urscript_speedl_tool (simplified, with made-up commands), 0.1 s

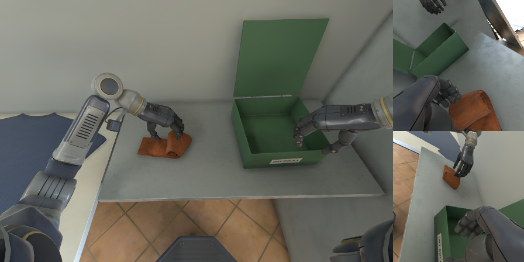R 296 363 240, 0 100 0, -88 0 48, 46, tips 15 17 125, 21 77 125, 4 77 125, -12 78 122, -27 80 110. L -101 472 349, 7 100 0, -100 7 -2, 55, tips 15 -12 125, 21 -82 125, 4 -81 125, -12 -81 122, -28 -82 109. Base. Head 0 52. Camera 544, 0 78 62, 100 0 0

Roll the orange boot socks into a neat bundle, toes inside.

right: speedl(in_tool([0.000, 0.000, 0.000, 0.00, 0.00, 0.00]), a=5)
right: rq_move(132)
right: set_thumb([0.000, 0.000, 0.000])
right: set_index([0.000, 0.000, 0.000])
right: set_middle([0.000, 0.000, 0.000])
right: set_ring([0.000, 0.000, 0.000])
right: set_little([0.000, 0.000, 0.000])
left: speedl(in_tool([-0.017, -0.049, -0.012, -0.23, -0.01, 0.60]), a=5)
left: rq_move(113)
left: set_thumb([0.000, 0.000, 0.000])
left: set_index([0.000, 0.000, 0.000])
left: set_middle([0.000, 0.000, 0.000])
left: set_ring([0.000, 0.000, 0.000])
left: set_little([0.000, 0.000, 0.000])
set_base([0.000, 0.000, 0.00])
set_head([0.00, 0.00])
